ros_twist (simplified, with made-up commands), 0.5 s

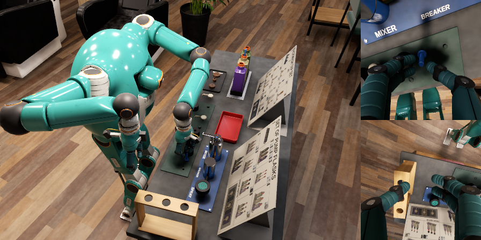R 269 -434 1092, 0 0 -100, -26 97 0, 36, tips 0 -27 145, 12 26 147, -12 26 147. L 358 -153 862, 6 3 -100, -37 -93 -5, 18, tips 0 18 145, 12 -17 147, -12 -17 146. Base. Camera 605 -985 1866, -23 69 -69, 95 31 0

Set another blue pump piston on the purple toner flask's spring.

right_twist: {linear: {x: 0.000, y: 0.000, z: 0.000}, angular: {x: 0.00, y: 0.00, z: 0.00}}
right_gripper: {position: 0.036}
right_thumb: {thumb_x: 0.000, thumb_y: 0.000, thumb_z: 0.000}
right_index: {index_x: 0.000, index_y: 0.000, index_z: 0.000}
right_middle: {middle_x: 0.000, middle_y: 0.000, middle_z: 0.000}
left_twist: {linear: {x: 0.000, y: 0.000, z: 0.000}, angular: {x: 0.00, y: 0.00, z: 0.00}}
left_gripper: {position: 0.002}
left_thumb: {thumb_x: 0.000, thumb_y: -0.016, thumb_z: 0.000}
left_index: {index_x: 0.000, index_y: 0.019, index_z: -0.001}
left_middle: {middle_x: 0.000, middle_y: 0.015, middle_z: 0.000}
cmd_vel: {linear: {x: 0.000, y: 0.000}, angular: {z: 0.000}}
